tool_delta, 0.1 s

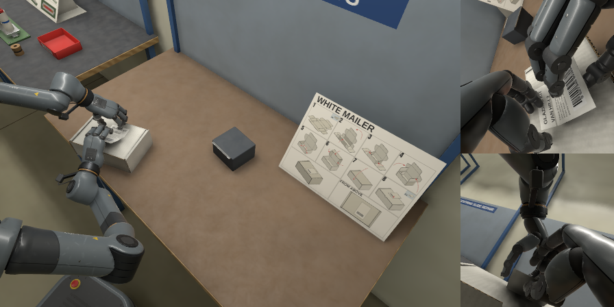R -453 826 744, 5 45 89, 16 -88 44, 24, tips 17 24 123, 25 65 125, 6 66 125, -14 65 121. L -443 849 824, -10 96 25, -99 -11 3, 41, tips 16 -17 123, 26 -75 125, 6 -76 124, -15 -76 121. Base. Camera 1811, 0 78 63, 100 0 0

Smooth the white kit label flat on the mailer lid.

R498499503500500500499t500501500i500500500m500500500r500500500 L502500508498500500507t500500500i501487501m500500500r500501500 B500500500
